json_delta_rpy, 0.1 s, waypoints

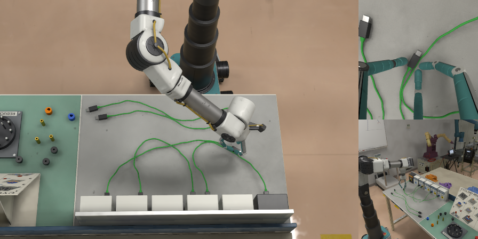R 549 46 43, 6 7 -100, 81 -59 0, 20, tips 0 -31 200, 8 4 200, -7 4 200. Base. Camera 1171 -298 1753, -40 8 -91, 11 99 4

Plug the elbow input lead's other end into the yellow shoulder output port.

{"arm": {"position": {"x": 1.2, "y": 3.5, "z": -27.7}, "thumb": {"thumb_x": 0.0, "thumb_y": -0.1, "thumb_z": 0.0}, "index": {"index_x": -0.4, "index_y": -0.1, "index_z": 0.0}, "middle": {"middle_x": -0.2, "middle_y": -0.7, "middle_z": -0.6}}, "base": {"forward": 0.0, "left": 0.6, "turn_left": 0.0}}
